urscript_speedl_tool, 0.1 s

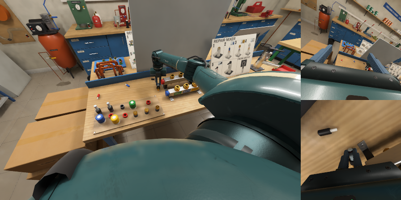R 62 505 597, 7 99 -13, 99 -8 -7, 14. L -375 9 119, -16 23 96, 94 -25 22, 110. Base. Head -35 50. Camera 519, 0 76 65, 100 0 0

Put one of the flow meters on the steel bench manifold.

speedl(in_tool([-0.019, -0.061, -0.056, -0.05, 0.04, -0.62]), a=5) # right
rq_move(255) # right
speedl(in_tool([0.000, 0.000, 0.000, 0.00, 0.00, 0.00]), a=5) # left
rq_move(0) # left
set_base([0.000, 0.000, 0.00])
set_head([0.00, 0.00])
